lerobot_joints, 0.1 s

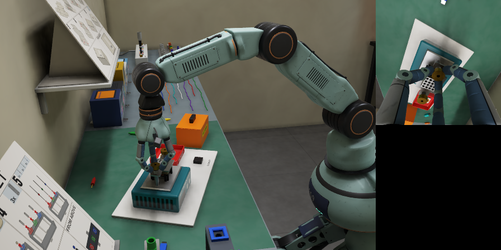R joints -10 30 64 -2 74 33, 574 103 943, 0 0 -100, 93 -38 0, 21, tips 0 -19 146, 16 9 146, -16 9 146. Torso joints 151. Base. Camera 558 987 1469, -8 -90 -42, -99 11 -4
{"j1.pos": -10.5, "j2.pos": 30.4, "j3.pos": 64.2, "j4.pos": -2.1, "j5.pos": 74.2, "j6.pos": 33.0, "grip.pos": 15, "thumb_x.pos": 0.0, "thumb_y.pos": -18.6, "thumb_z.pos": 146.0, "index_x.pos": 16.3, "index_y.pos": 9.1, "index_z.pos": 145.7, "middle_x.pos": -15.7, "middle_y.pos": 9.2, "middle_z.pos": 146.0, "t1.pos": 151.4, "forward.pos": 0.0, "left.pos": 0.0, "turn_left.pos": 0.0}

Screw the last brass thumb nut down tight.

{"j1.pos": -10.5, "j2.pos": 30.3, "j3.pos": 64.2, "j4.pos": -2.2, "j5.pos": 74.2, "j6.pos": 60.3, "grip.pos": 4, "thumb_x.pos": 0.0, "thumb_y.pos": -9.4, "thumb_z.pos": 141.9, "index_x.pos": 4.3, "index_y.pos": 3.0, "index_z.pos": 139.8, "middle_x.pos": -4.7, "middle_y.pos": 0.3, "middle_z.pos": 139.0, "t1.pos": 151.4, "forward.pos": 0.2, "left.pos": 0.0, "turn_left.pos": 0.0}
